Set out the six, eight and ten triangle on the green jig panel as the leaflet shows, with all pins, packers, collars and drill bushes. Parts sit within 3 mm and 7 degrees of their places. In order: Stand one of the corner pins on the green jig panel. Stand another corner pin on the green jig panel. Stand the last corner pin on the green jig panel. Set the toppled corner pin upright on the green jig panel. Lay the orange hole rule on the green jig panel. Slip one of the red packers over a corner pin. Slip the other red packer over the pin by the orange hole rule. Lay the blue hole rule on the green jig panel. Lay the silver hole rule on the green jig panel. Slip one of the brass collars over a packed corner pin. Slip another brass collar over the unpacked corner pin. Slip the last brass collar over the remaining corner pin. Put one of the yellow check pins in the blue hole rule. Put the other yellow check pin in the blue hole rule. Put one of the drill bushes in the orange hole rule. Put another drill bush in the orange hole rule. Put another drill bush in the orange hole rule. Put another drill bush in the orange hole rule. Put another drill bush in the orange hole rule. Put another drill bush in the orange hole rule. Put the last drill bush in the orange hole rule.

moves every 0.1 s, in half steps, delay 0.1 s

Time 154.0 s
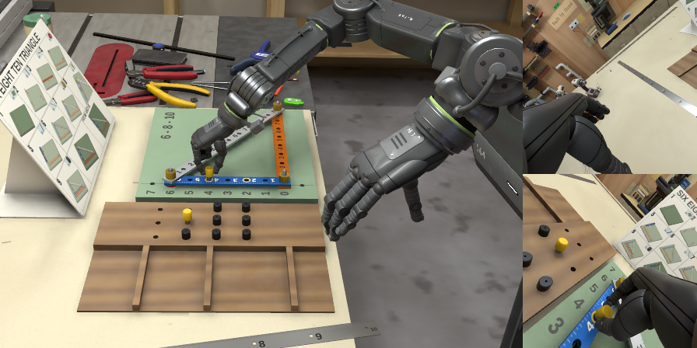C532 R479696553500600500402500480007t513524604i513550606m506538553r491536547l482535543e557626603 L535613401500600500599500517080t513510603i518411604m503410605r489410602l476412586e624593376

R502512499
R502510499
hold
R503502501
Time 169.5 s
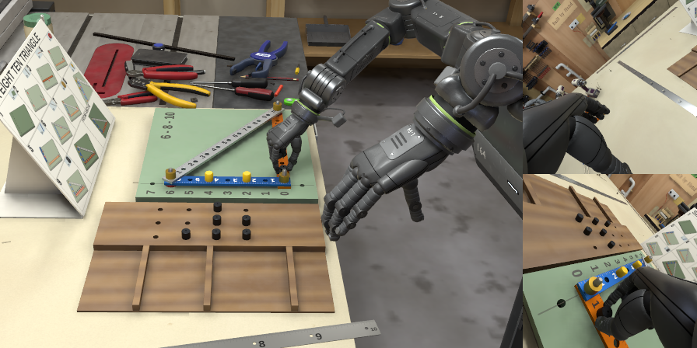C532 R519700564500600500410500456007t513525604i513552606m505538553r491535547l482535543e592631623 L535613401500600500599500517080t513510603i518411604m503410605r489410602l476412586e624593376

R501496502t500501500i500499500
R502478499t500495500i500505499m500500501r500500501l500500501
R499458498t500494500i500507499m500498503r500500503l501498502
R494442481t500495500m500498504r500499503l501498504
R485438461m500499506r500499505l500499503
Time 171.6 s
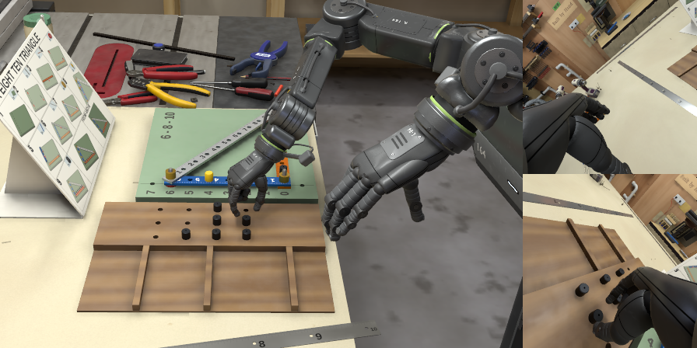C532 R500697521500600500410500456018t513518604i513560605m505537562r492533556l482533550e551628596 L535613401500600500599500517080t513510603i518411604m503410605r489410602l476412586e624593376

hold
R501512502
R503524501
R503532501
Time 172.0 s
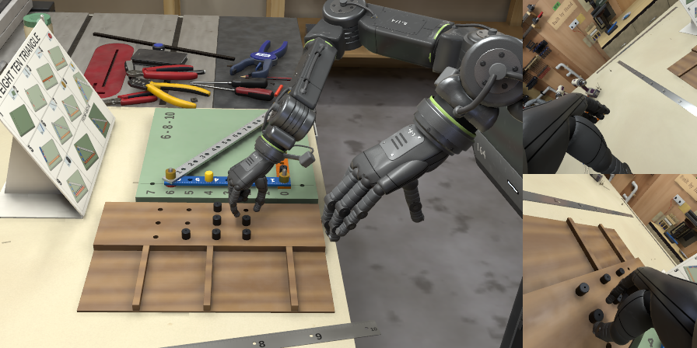C532 R500698521500600500410500456018t513518604i513560605m505537562r492533556l482533549e551628596 L535613401500600500599500517080t513510603i518411604m503410605r489410602l476412586e624593376

R503528501t500503500i500499500
R501518502t500505500i500496500
hold
Rt500504500
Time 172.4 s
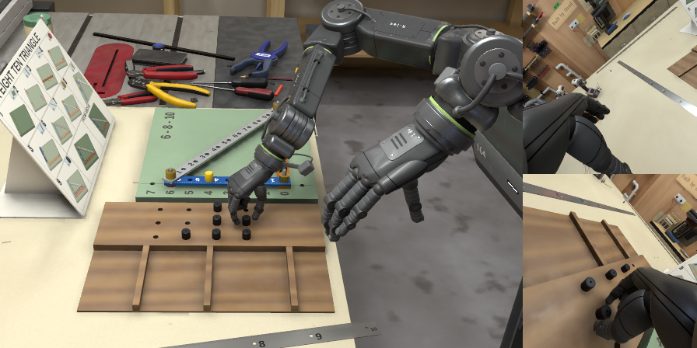C532 R500703521500600500410500456013t513522604i513558605m505537562r492533556l482533550e550631596 L535613401500600500599500517080t513510603i518411604m503410605r489410602l476412586e624593376

Rt500504500i500496500
hold
Rt500504500i500496500
Rt500504500i500496500
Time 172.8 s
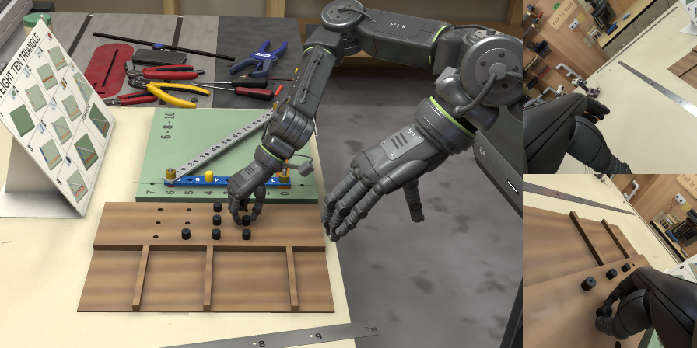C532 R500703521500600500410500456007t513526605i513554605m505537562r492533556l482533550e550631596 L535613401500600500599500517080t513510603i518411604m503410605r489410602l476412586e624593376

R503496501t500499500i500496500
R503482501t500503499i500497499
R504464505t501508498i501493498m500500498r500501498l500500499
R507444516500498500500t501514496i501490497m500500497r500500497l501500498e514468518 Le499498503
R512432532
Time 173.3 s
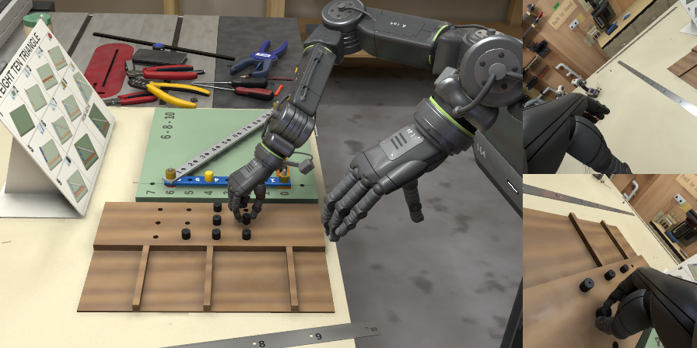C532 R500701521500600500410500456006t513526605i513552605m505537562r492534555l482533549e551630596 L534613401500600500599500517080t513510603i518411604m503410605r489410602l476412586e624593376

R522434554t501513496i502489496m500500497r500500498l501500498
R530444579500496500500i502488496r500500498l500500498
R540464603m500500497r500500498
R546478620r500500498l500500498
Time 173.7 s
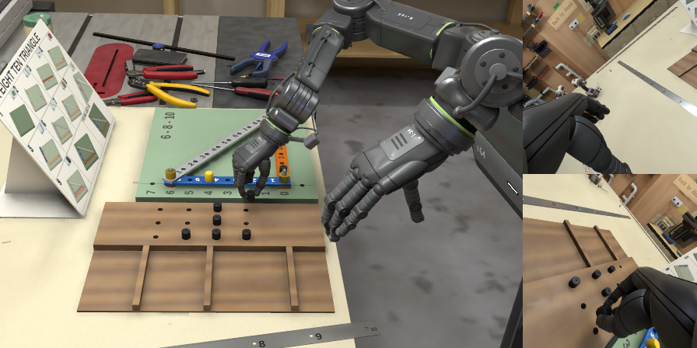C532 R502691527499600500411499455004t513528604i513552605m505537559r492534553l483533547e558625604 L535613401500600500599500517080t513510603i518411604m503410605r489410602l476412586e624593376

R549490629499496498500
R550496633t500512496m500500498r500500498l500501498
R550500633500496500500
R549504631
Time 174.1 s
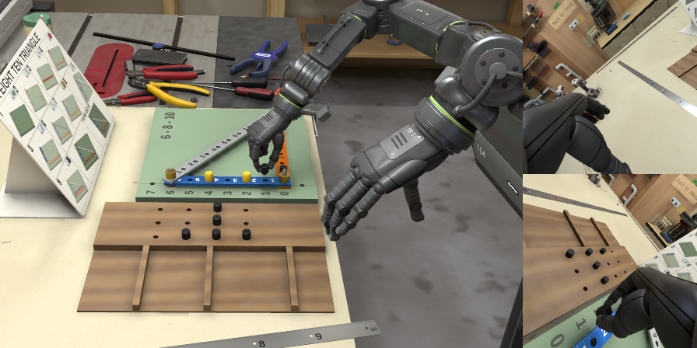C532 R509688546499600500412499453004t513528604i513552605m505537556r492533550l482533545e576627617 L535613401500600500599500517080t513510603i518411604m503410605r489410602l476412586e624593376

R546516620502496499500m500500498r500501498l500501499
R538532603
R528544573
R516548543
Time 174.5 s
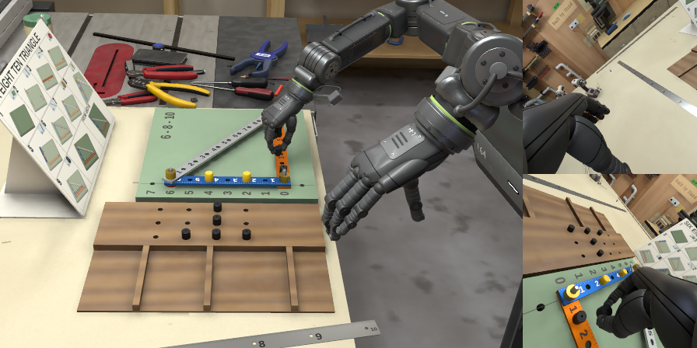C532 R517690568499600500413499451004t513528604i513552605m505537554r492534548l482535543e596631624 L535613401500600500599500517080t513510603i518411604m503410605r489410602l476412586e624592376

R508534518
R504518507500500500500m500501499r500501499
hold
hold
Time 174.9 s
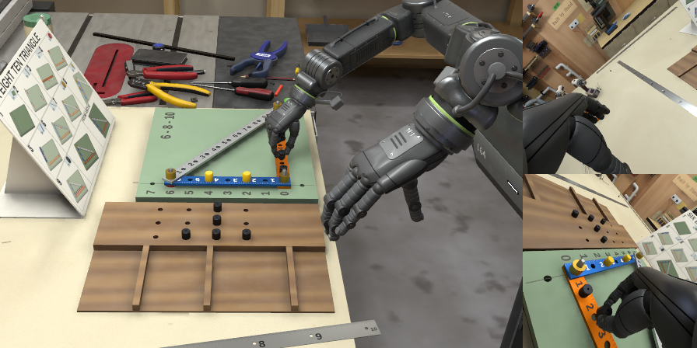C532 R519696574500600500413500451004t513528604i513552605m505537553r492534548l482535543e599631624 L534613401500600500599500517080t513510603i518411604m503410605r489410602l476412586e624592376

hold
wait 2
R502500499
R502504499
R504508499
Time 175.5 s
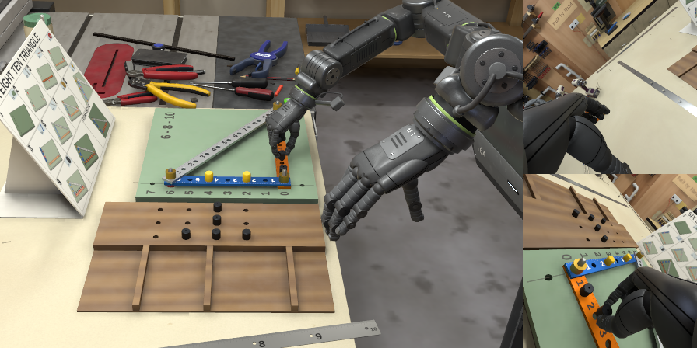C532 R519696574500600500413500451005t513528604i513552605m506538552r492535547l482535543e599631624 L535613401500600500599500517080t513510603i518411604m503410605r489410602l476412586e624592376

R504510499
R502510499
R502510499
R502512499
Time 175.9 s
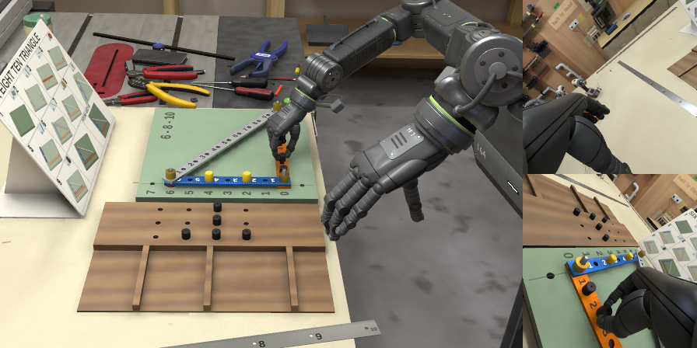C532 R519698574500600500413500451005t513528604i513552605m506538552r492535547l482535543e599631624 L535613401500600500599500517080t513510603i518411604m503410605r489410602l476412586e624592376

R502510499
hold
hold
hold
